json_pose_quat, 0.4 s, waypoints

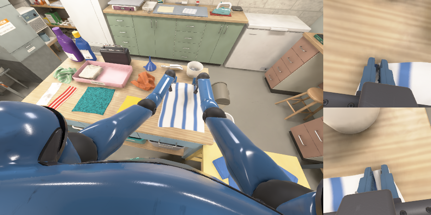R 814 -140 19, 56 0 -83, 0 -100 0, 17. L 798 81 19, 57 0 -82, 0 -100 0, 11. Base. Camera 97 15 709, 52 11 -85, 21 -98 0
{"right": {"position": [0.814, -0.140, 0.019], "rotation": [0.000, -0.955, -0.001, -0.295], "gripper": 0.017}, "left": {"position": [0.798, 0.081, 0.019], "rotation": [0.002, -0.955, 0.002, -0.297], "gripper": 0.011}, "base": [0.000, 0.000, 0.000]}

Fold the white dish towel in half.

{"right": {"position": [0.814, -0.136, 0.017], "rotation": [0.000, -0.955, -0.001, -0.296], "gripper": 0.004}, "left": {"position": [0.798, 0.076, 0.017], "rotation": [0.001, -0.956, 0.002, -0.293], "gripper": 0.006}}
